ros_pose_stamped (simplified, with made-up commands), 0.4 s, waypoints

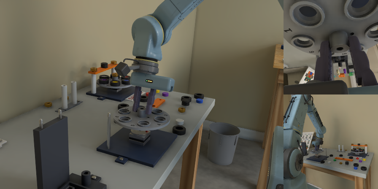R 513 246 100, -1 31 -95, -100 -4 0, 23. Base. Camera 224 867 367, 39 -86 -32, -90 -43 5
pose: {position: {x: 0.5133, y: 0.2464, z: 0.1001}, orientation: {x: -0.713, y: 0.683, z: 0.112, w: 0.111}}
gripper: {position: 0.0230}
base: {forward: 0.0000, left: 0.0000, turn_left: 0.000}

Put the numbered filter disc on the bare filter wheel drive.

pose: {position: {x: 0.5144, y: 0.2461, z: 0.0972}, orientation: {x: -0.714, y: 0.682, z: 0.107, w: 0.112}}
gripper: {position: 0.0134}
base: {forward: 0.0003, left: -0.0001, turn_left: 0.000}
